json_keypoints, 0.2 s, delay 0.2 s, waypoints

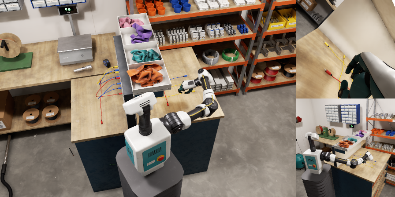R 401 -544 139, 30 22 -93, 33 89 32, 8, tips 18 31 106, 18 63 107, 7 43 74, -10 40 66, -21 39 59. Base. Camera -778 376 1691, 60 -32 -73, -49 -87 -3
{"arm": {"points": [365.0, -569.8, 249.9, 396.8, -555.9, 134.2, 406.0, -531.5, 142.9], "thumb": [17.7, 30.7, 106.2], "index": [17.9, 63.3, 107.4], "middle": [6.6, 43.1, 73.6], "ring": [-9.5, 40.1, 65.7], "little": [-20.9, 38.7, 59.5]}, "base": [0.0, 0.0, 0.000]}

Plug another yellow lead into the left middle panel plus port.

{"arm": {"points": [365.3, -570.2, 249.6, 397.2, -556.3, 133.9, 406.3, -532.0, 142.6], "thumb": [17.6, 30.5, 106.2], "index": [18.1, 62.0, 106.9], "middle": [6.6, 43.2, 73.1], "ring": [-9.5, 40.1, 65.3], "little": [-20.6, 38.7, 59.5]}, "base": [4.2, -31.3, 0.048]}
